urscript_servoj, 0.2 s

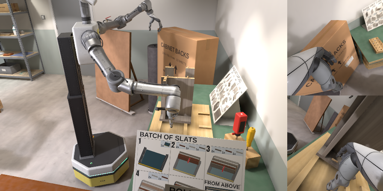R joints 19 61 -6 54 105 -86 -92, 516 -630 790, 6 13 -99, 41 90 14, 61, tips 10 -2 134, 17 104 135, 7 47 80, -11 44 71. L joints 67 65 -34 109 78 -96 44, 650 292 1187, -17 0 -98, -97 16 17, 67, tips 12 -9 134, 25 -93 135, 7 -93 136, -12 -93 132. Torso joints 862. Base. Camera 149 -1646 1509, 17 88 -45, 98 -20 -3
servoj([0.3393, 1.0691, -0.0983, 0.9452, 1.8400, -1.4999, -1.6005]) # right
rq_move(105) # right
set_thumb([0.010, -0.002, 0.134]) # right
set_index([0.017, 0.104, 0.135]) # right
set_middle([0.007, 0.047, 0.080]) # right
set_ring([-0.011, 0.044, 0.071]) # right
servoj([1.1660, 1.1395, -0.6006, 1.9012, 1.3649, -1.6735, 0.7629]) # left
rq_move(89) # left
set_thumb([0.012, -0.009, 0.134]) # left
set_index([0.025, -0.093, 0.135]) # left
set_middle([0.007, -0.093, 0.136]) # left
set_ring([-0.012, -0.093, 0.132]) # left
set_torso([0.862])
set_base([0.000, 0.000, 0.0000])

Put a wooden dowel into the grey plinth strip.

servoj([0.3254, 1.0834, -0.0877, 0.9827, 1.8502, -1.5021, -1.5724]) # right
set_thumb([0.012, -0.008, 0.134]) # left
set_index([0.026, -0.092, 0.135]) # left
set_base([0.000, 0.000, -0.0003])
